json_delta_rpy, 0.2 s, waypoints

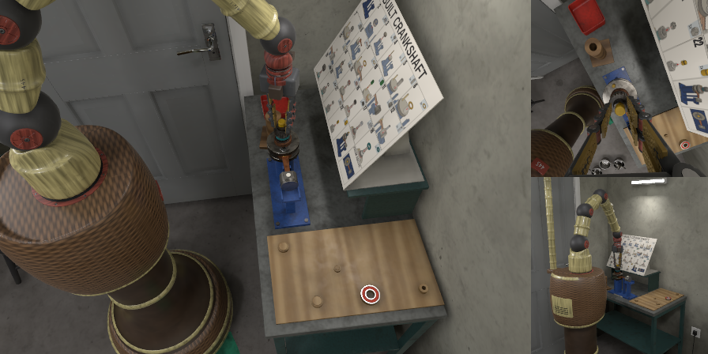R 588 -1 269, -1 0 -100, 76 -65 -1, 32. Base. Camera 302 -709 1096, 17 55 -82, 92 -39 -7

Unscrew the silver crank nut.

{"arm": {"position": {"x": 0.6, "y": 0.2, "z": -0.5}, "rotation": {"roll": 0.3, "pitch": -0.3, "yaw": 0.2}, "grip": 0.13}, "base": {"forward": 0.8, "left": 0.0, "turn_left": 0.0}}
